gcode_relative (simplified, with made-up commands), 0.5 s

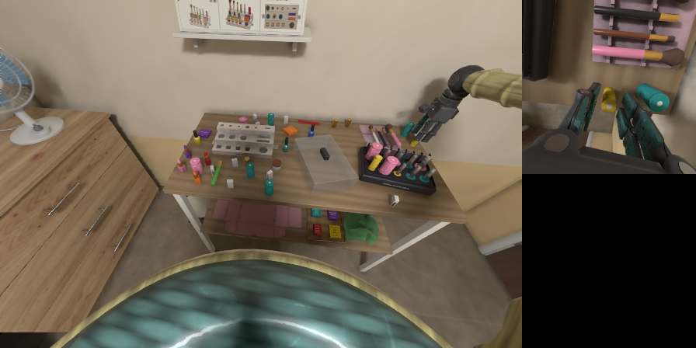R 891 -554 63, 1 0 -100, 99 -11 1, 39. Camera 126 12 582, 63 11 -77, 18 -98 0

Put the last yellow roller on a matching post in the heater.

G91 G1 X0.0 Y0.7 Z1.5 A0.0 B0.0 C0.0 S11.9
